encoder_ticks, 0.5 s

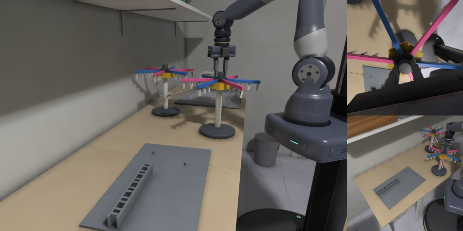R joints 57 17 99 0 64 35, 257 -305 1023, -1 0 -100, -100 4 1, 30. Torso joints 508. Base. Camera 745 665 1178, -26 -91 -31, -96 27 0
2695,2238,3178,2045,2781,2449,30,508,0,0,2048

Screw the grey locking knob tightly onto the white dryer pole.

2694,2241,3179,2046,2774,3063,0,508,0,0,2048
